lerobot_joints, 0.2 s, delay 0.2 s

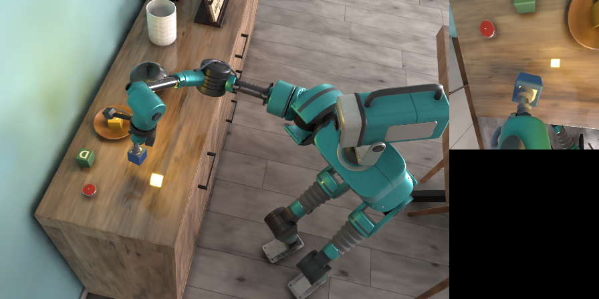R joints 122 57 -64 71 -106 98 44, 562 -359 929, 27 -7 -96, -55 -83 -10, 0. Torso joints 295. Camera 763 263 1898, -36 -43 -83, -84 54 8
{"j1.pos": 122.4, "j2.pos": 57.0, "j3.pos": -64.5, "j4.pos": 70.9, "j5.pos": -106.2, "j6.pos": 98.0, "j7.pos": 44.4, "grip.pos": 0, "t1.pos": 294.9}

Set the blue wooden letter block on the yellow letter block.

{"j1.pos": 125.7, "j2.pos": 59.4, "j3.pos": -64.0, "j4.pos": 54.6, "j5.pos": -110.8, "j6.pos": 98.7, "j7.pos": 35.0, "grip.pos": 0, "t1.pos": 294.9}
